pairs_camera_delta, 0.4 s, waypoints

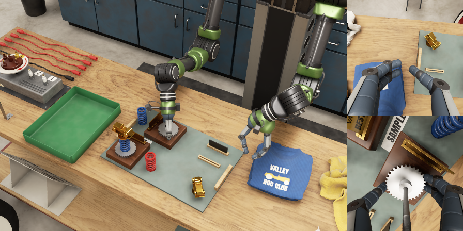R -21 50 1612, 0 70 72, -6 -71 70, 73, tips 0 -45 145, 12 45 146, -12 45 146. L 260 123 1367, -23 89 40, -85 -38 36, 16, tips 0 17 146, 12 -16 147, -12 -16 147. Base. Camera 1232, -1 -71 -71

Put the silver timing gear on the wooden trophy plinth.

R: position x=+0 y=+0 z=+1 grip=+23 thumb thumb_x=+0 thumb_y=-13 thumb_z=+0 index index_x=+0 index_y=+11 index_z=+0 middle middle_x=+0 middle_y=+13 middle_z=+0 | L: position x=+0 y=+0 z=+0 grip=-1 thumb thumb_x=+0 thumb_y=+0 thumb_z=+0 index index_x=+0 index_y=+0 index_z=+0 middle middle_x=+0 middle_y=+0 middle_z=+0 | base forward=+0 left=+0 turn_left=+0.0
